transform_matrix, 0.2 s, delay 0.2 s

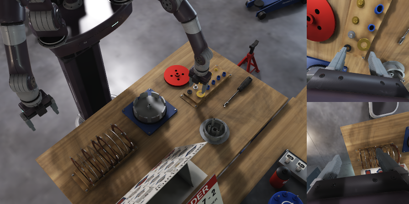R 324 -433 1166, 0 0 -100, 0 100 0, 94. L 536 234 939, -2 0 -100, 99 16 -2, 60. Base. Camera 1077 -557 2173, -42 38 -82, 70 72 -2
right matrix: -1.000 0.000 -0.001 0.324 0.000 1.000 0.001 -0.433 0.001 0.001 -1.000 1.166; gripper: 0.094
left matrix: -0.158 0.987 -0.021 0.536 0.987 0.158 -0.005 0.234 -0.001 -0.021 -1.000 0.939; gripper: 0.060
base: 0.000 0.000 0.000

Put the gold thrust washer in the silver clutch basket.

right matrix: -1.000 0.000 -0.001 0.323 0.000 1.000 0.001 -0.433 0.001 0.001 -1.000 1.166
left matrix: -0.015 1.000 -0.007 0.551 1.000 0.015 0.002 0.246 0.002 -0.007 -1.000 0.911; gripper: 0.057
